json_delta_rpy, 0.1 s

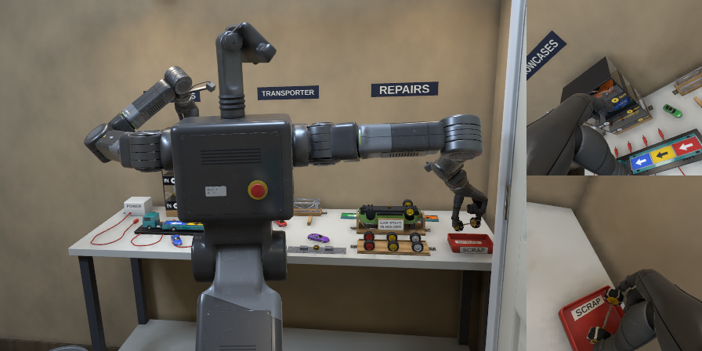R 284 -692 90, 0 0 -100, 41 -91 0, 56, tips 15 -2 125, 15 94 126, 7 43 70, -10 41 62, -21 39 57. L 474 194 366, 0 0 -100, -100 0 0, 96, tips 15 12 123, 21 -106 124, 4 -106 125, -13 -107 122, -28 -104 102. Base. Camera -1241 -144 669, 96 6 -26, 5 -100 -5

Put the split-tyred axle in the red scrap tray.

{"right": {"position": {"x": -0.7, "y": -1.4, "z": -1.3}, "rotation": {"roll": 0.0, "pitch": -0.3, "yaw": -0.4}, "grip": 0.54}}
